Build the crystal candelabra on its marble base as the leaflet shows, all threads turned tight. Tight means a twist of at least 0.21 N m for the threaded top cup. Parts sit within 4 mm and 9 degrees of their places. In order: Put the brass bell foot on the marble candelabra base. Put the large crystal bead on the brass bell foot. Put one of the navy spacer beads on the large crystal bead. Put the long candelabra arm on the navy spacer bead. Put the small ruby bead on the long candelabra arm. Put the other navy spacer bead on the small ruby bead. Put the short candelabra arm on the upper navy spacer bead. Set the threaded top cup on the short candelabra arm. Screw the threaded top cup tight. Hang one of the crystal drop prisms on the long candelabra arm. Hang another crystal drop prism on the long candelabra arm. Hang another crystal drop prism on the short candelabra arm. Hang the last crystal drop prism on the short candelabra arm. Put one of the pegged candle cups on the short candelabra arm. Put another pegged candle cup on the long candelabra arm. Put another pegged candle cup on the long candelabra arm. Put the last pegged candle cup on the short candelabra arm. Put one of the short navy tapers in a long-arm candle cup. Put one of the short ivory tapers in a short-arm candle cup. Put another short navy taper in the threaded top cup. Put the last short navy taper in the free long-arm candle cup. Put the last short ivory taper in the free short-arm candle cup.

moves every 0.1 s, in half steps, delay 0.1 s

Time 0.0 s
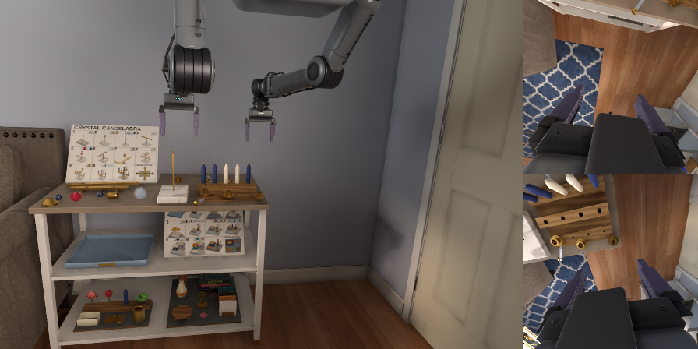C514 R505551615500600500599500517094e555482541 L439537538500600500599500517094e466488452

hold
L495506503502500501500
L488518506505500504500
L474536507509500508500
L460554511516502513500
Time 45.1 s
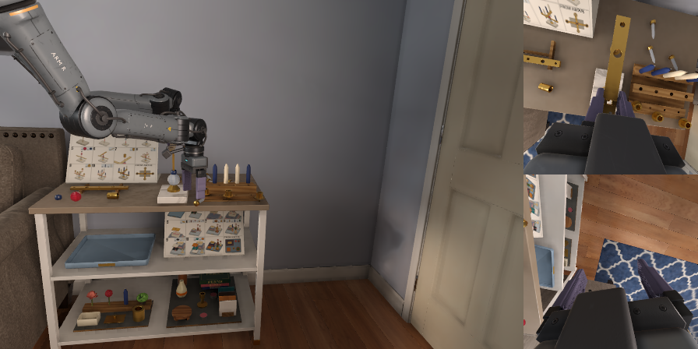C514 R452586532500600500559500419094e407517455 L414559620492589544598500517026e344511557

hold
L500502500
L498508499
L498516499
L498520499500502500500
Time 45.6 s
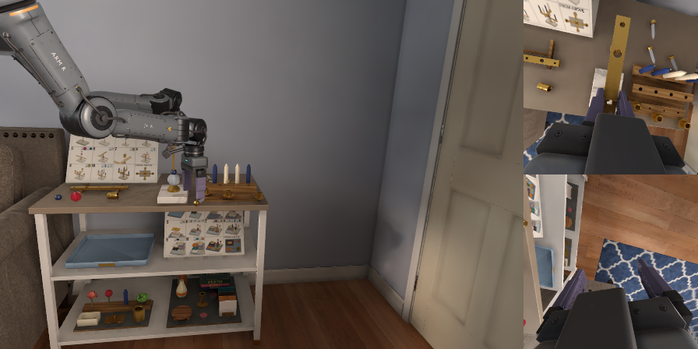C514 R452586532500600500559500419094e407517455 L413560620492589544598500517026e344512556

L501520498
L501522498
L500528500
L499534502501500498500
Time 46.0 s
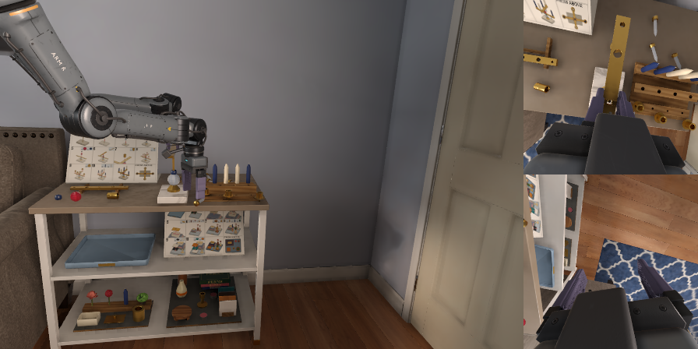C514 R452586532500600500559500419094e407517455 L413565620493589544599500517026e345513554

L500542500
L500550500
L500552500
L500550500
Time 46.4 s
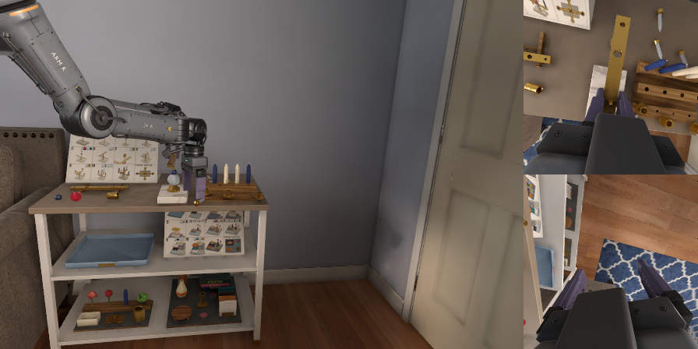C514 R452586532500600500559500419094e407517455 L413574620493589545599499517026e347514549

L500540500
L500530500
L500518500
L500510500
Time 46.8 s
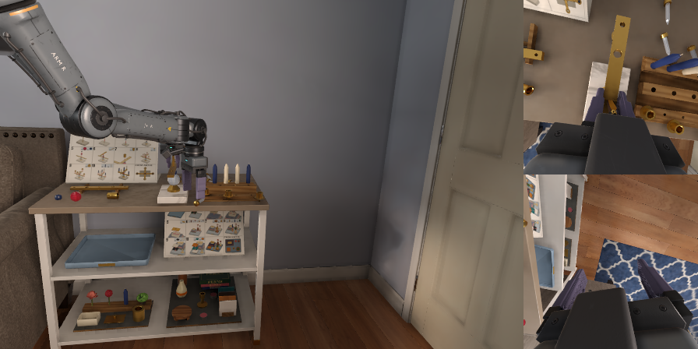C514 R452586532500600500559500419094e407517455 L413584620493589545599499517026e349514546

hold
hold
hold
L500502500500500500532
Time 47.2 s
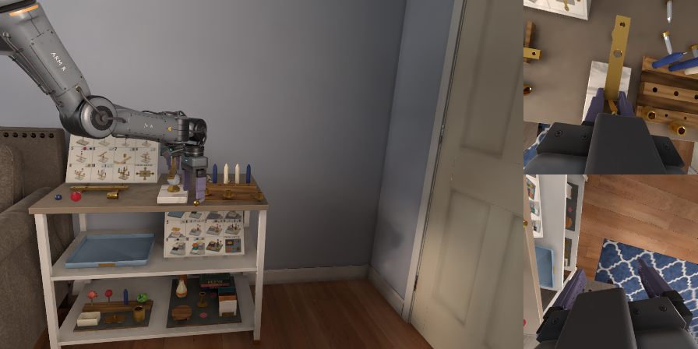C514 R452586532500600500559500419094e407517455 L413585620493589545599499517026e350514546

hold
hold
L500500500
hold
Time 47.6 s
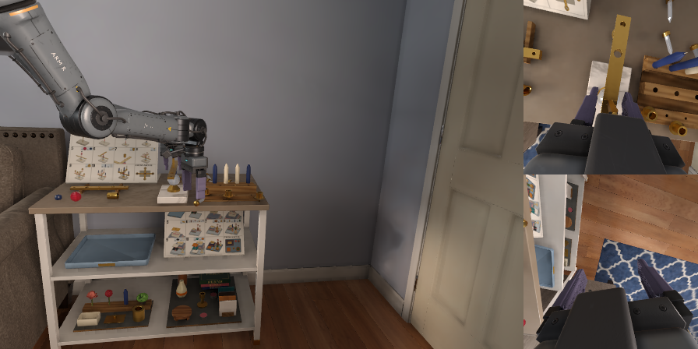C514 R452586532500600500559500419094e407517455 L413585620493589545599499517058e350514546

hold
hold
L500496497
L499488494
L500472487
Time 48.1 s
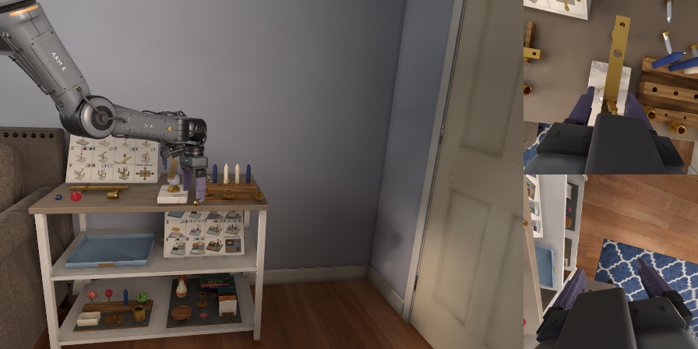C514 R452586532500600500559500419094e407517455 L414584619493589545599499517058e349514546

L500458482498502499500
L493450471496506499500
L485450462496510499500
L471468453495516496500
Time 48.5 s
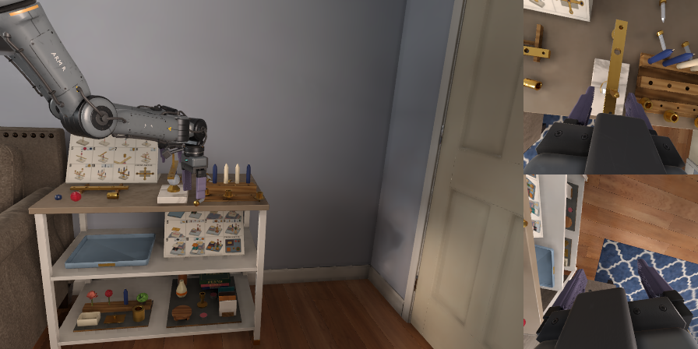C514 R452586532500600500559500419094e407517455 L413575614495590544599499513058e345516547

L455492448494522495500
L436520445495524493500
L424540448496522492500
L416546455501520493500
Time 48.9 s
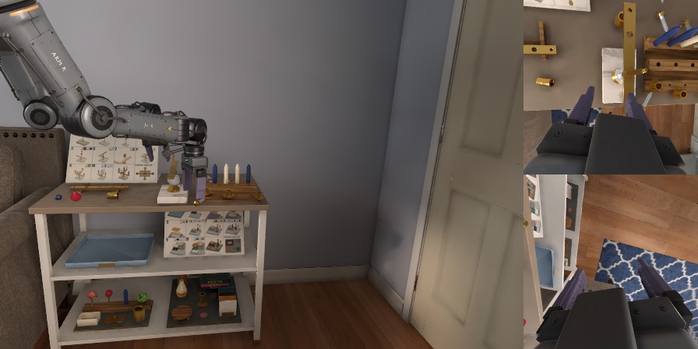C514 R452586532499600500559500419094e407517455 L401575603507591540600494497058e327524541

L409544462503516493500
L403542470505512494500
L401540473507510495500
L400536478508510496500e428490408
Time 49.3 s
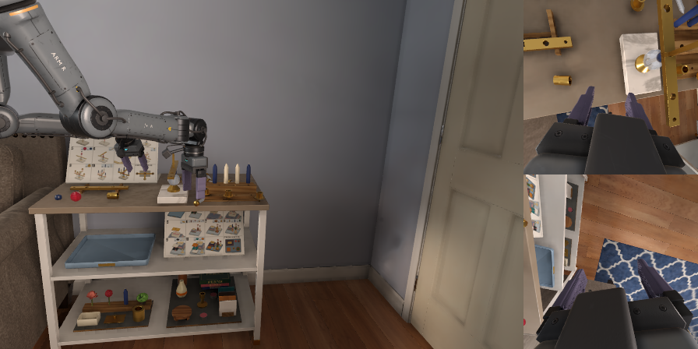C514 R452586532499600500559500419094e407517455 L378585594517590541598489484058e304529512

L397536481510508498500
L395534484511508499500
L395532484512508502500
L395530484512508502500
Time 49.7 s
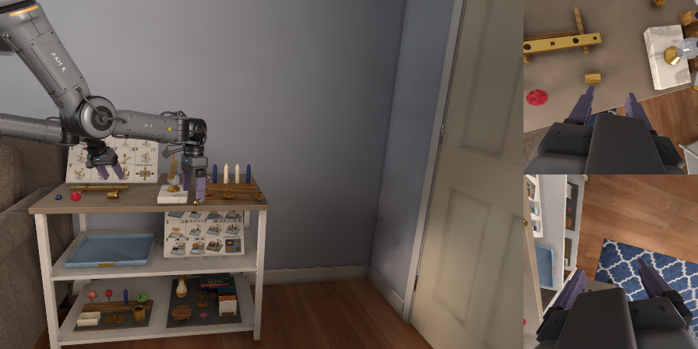C514 R452586532499600500559500419094e407517455 L358592591520586546597489478058e293526499

L396530485512508502500
L393532485513508503500
L395532484513508506500
L406528485511508506500
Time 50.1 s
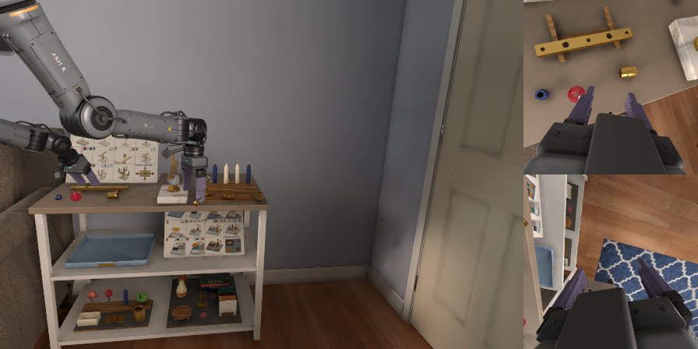C514 R452586532499600500559500419094e407517455 L331600587521582554595495470058e276516488

L422524488509508505500
L445518494507506503500
L468512495
L484506497502500501500
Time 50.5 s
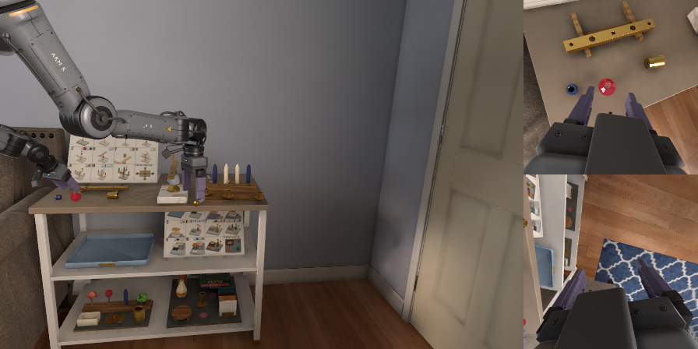C514 R452586532499600500559500419094e407517455 L319603585521579557594499466058e270513487

L491504498502500501500
hold
hold
hold
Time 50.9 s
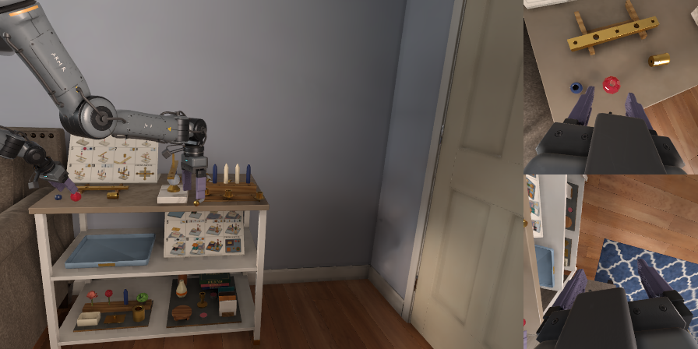C514 R452586532500600500559500419094e407517455 L317604585521579557594500466058e269512486

L502508507
L504516514
L506526521
L510534526
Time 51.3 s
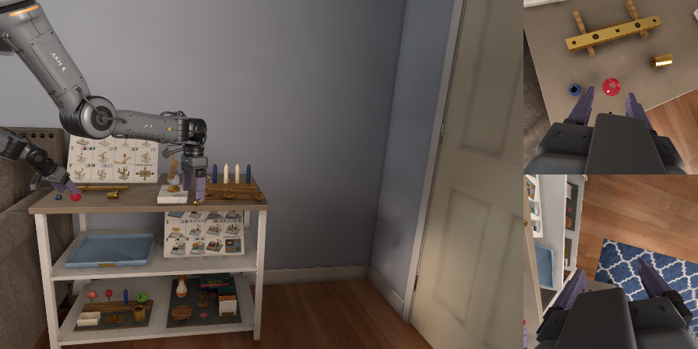C514 R452586532500600500559500419094e407517455 L318608587521579557594500466058e270514489

L511534524
L508528519
L504518511
L502508507
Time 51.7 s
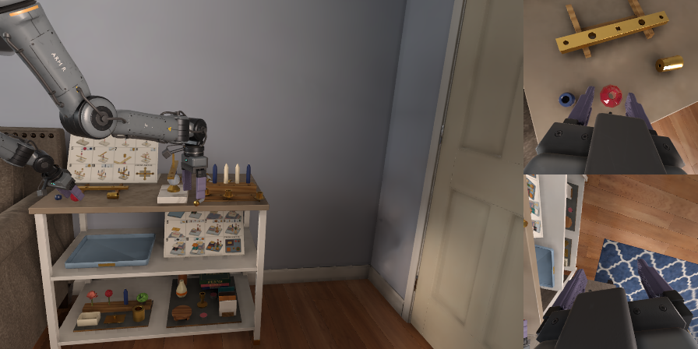C514 R452586532500600500559500419094e407517455 L320614592521579558594500466058e274518495

L500504503
hold
hold
hold
L500500500500500500471
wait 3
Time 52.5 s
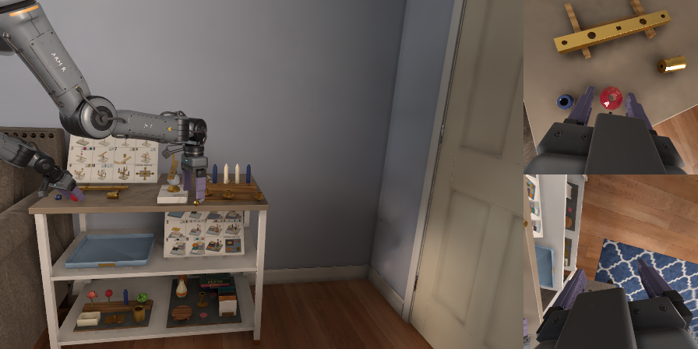C514 R452586532500600500559500419094e407517455 L320614592521579557594500466058e274518495

hold
hold
hold
hold
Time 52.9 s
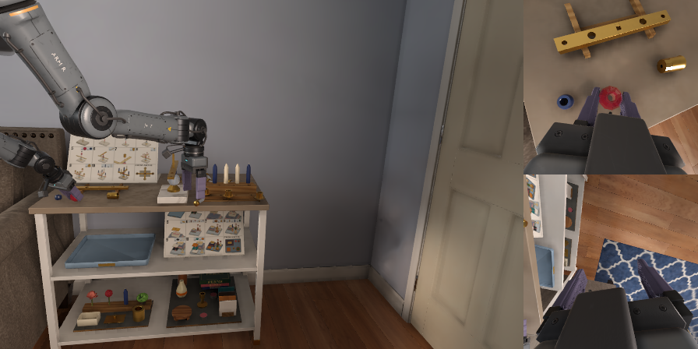C514 R452586532500600500559500419094e407517455 L320614592521579557594500466040e274518495

L500496500
L502490501
L512480504
L528468507
L550456512
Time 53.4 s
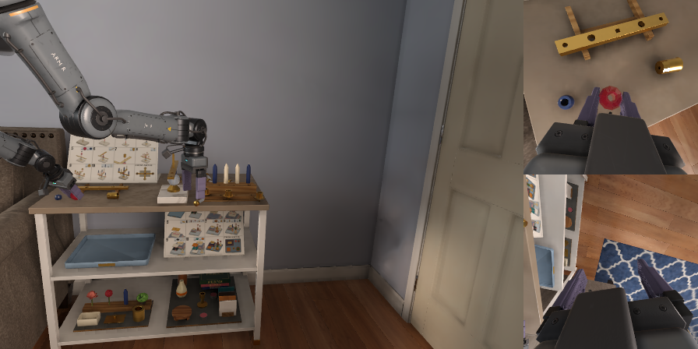C514 R452586532500600500559500419094e407517455 L321612592521579557594500466040e274518495

L570448518
L588442525
L598440528
L603438529
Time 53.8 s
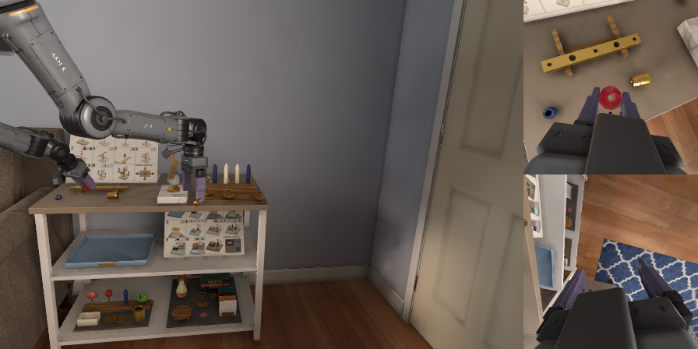C514 R452586532500600500559500419094e407517455 L335601596521579557594500466040e279520496

L602438526
L602440526
L601440528
L603438529503502500500
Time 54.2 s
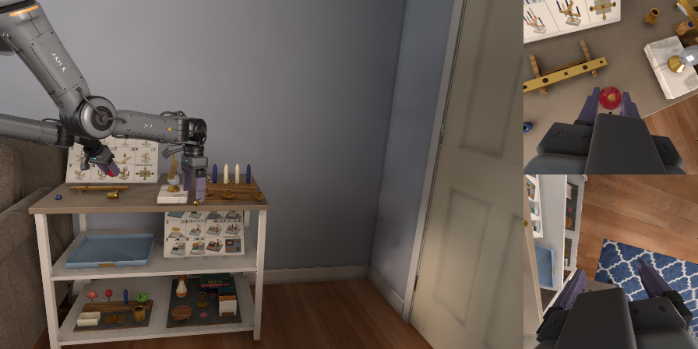C514 R452586532500600500559500419094e407517455 L358588602521579557594500466040e290526503

L603438529e557514570
L601440528500500500500
L601440528
L603440529
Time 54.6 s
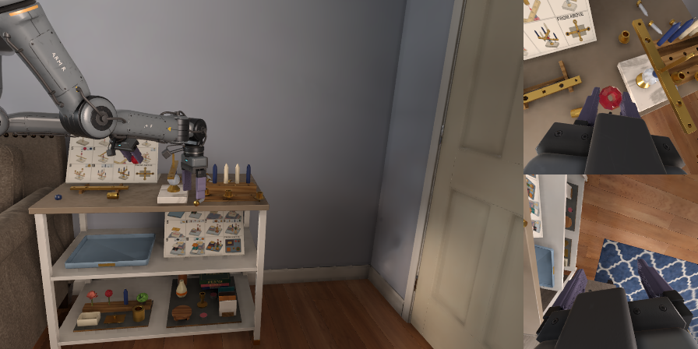C514 R452586532500600500559500419094e407517455 L383573609522579558594500465040e308529521

L604442528
L597448527
L585456523
L566470517
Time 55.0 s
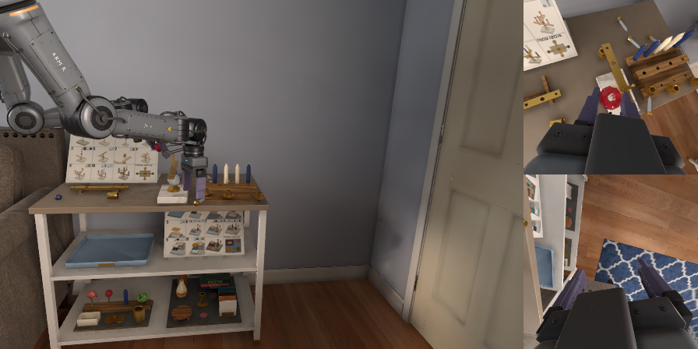C514 R452586532500600500559500419094e407517455 L403562615521579558594500465040e322527533

L542484511
L523492506
L512496502
hold
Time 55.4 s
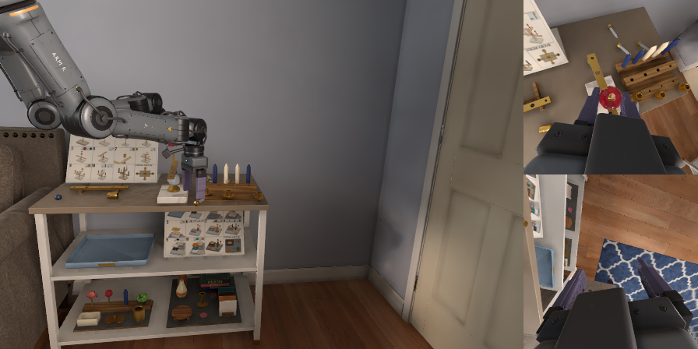C514 R452586532500600500559500419094e407517455 L414557618521579558594500465040e332524539

L503500500
hold
hold
hold
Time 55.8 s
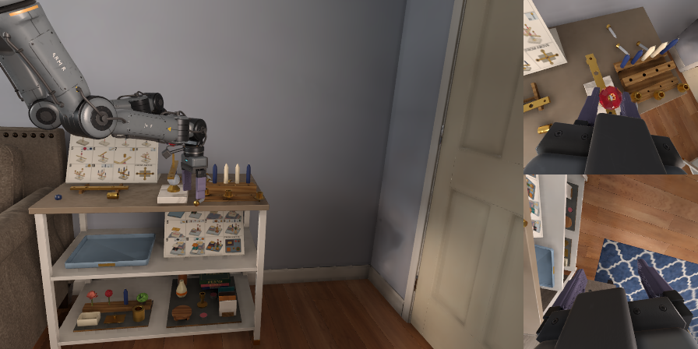C514 R452586532500600500559500419094e407517455 L414557618522579558594500465040e332524539

L499504502
L499508502
L499514502
L500520503
L500524503
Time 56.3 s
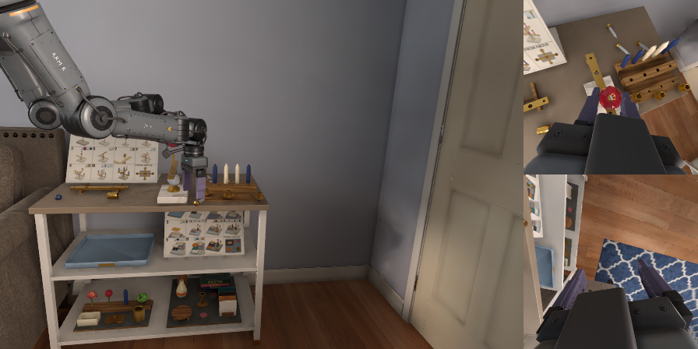C514 R452586532500600500559500419094e407517455 L414560618521579558594500465040e332524538

L499524502
L500526500
L500528500
L500536500
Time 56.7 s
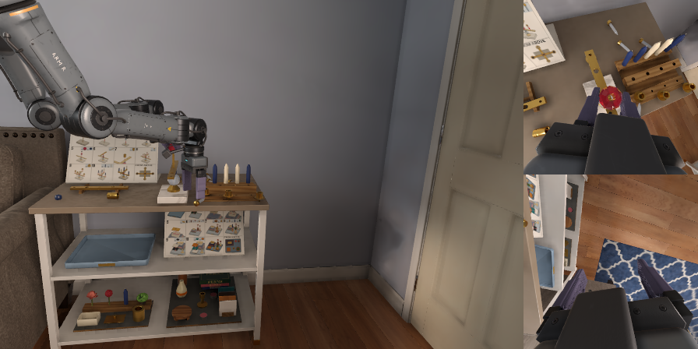C514 R452586532500600500559500419094e407517455 L414565618522579558594500465040e333524535

L500544500
L500548500
L500548500
L500540500
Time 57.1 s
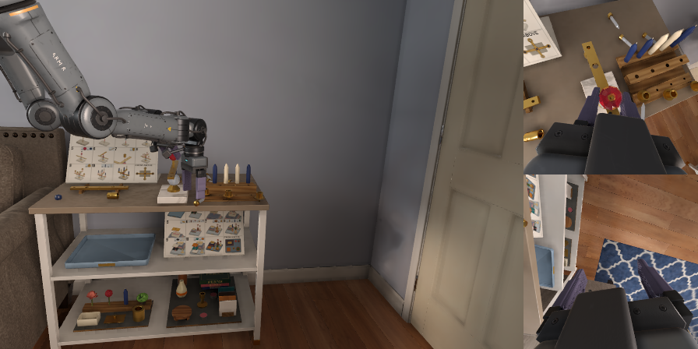C514 R452586532500600500559500419094e407517455 L414575618521579558594500465040e334525533

L500530500
L500518500
L500510500
hold
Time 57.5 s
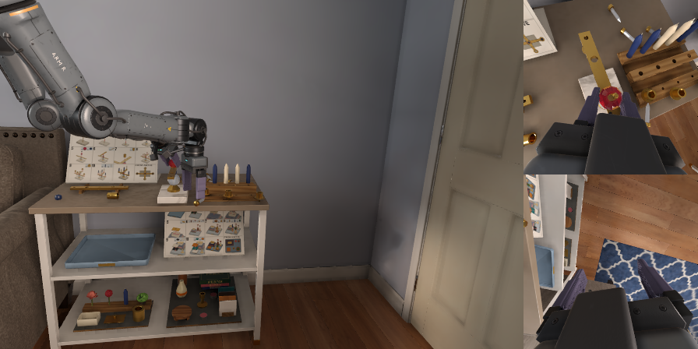C514 R452586532500600500559500419094e407517455 L414581618522579558594500465040e335524532

hold
L500502500500500500511
hold
hold
hold
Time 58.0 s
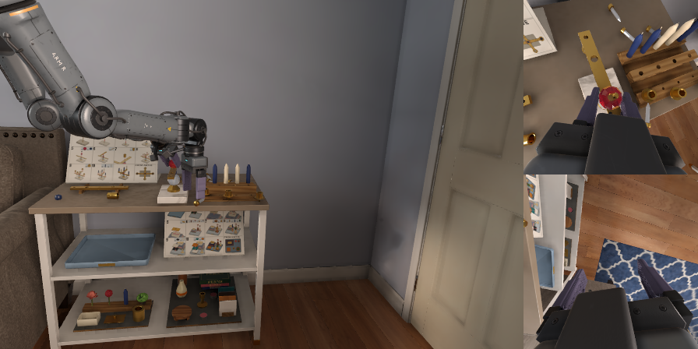C514 R452586532500600500559500419094e407517455 L414582618522579558594500465049e335524532

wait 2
L498496499
L497492495
L492484488499502502500
L485474480499504504500
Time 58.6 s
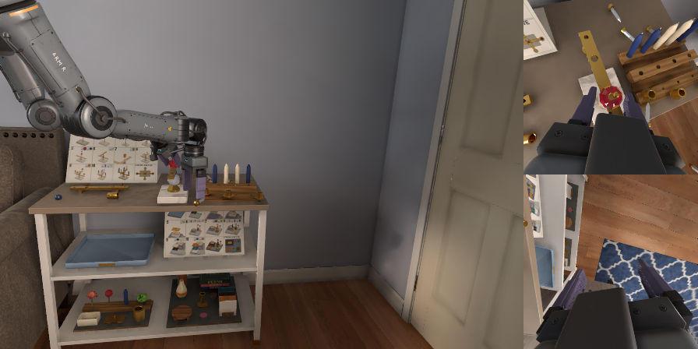C514 R452586532500600500559500419094e407517455 L414580617522579558594500465051e333525532

L471472476500510510500
L451478475499520517500
L428492480497530523500
L412510485496538530500
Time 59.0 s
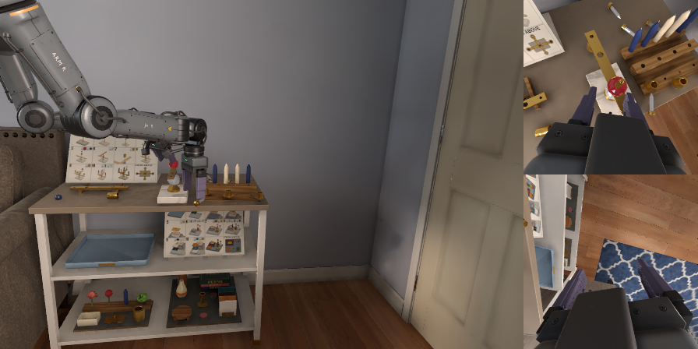C514 R452586532500600500559500419094e407517455 L407575613520581555590507457051e326527531

L398524486494544536500
L390534486493548538500
L387538483493550538500
L387538480491548536500
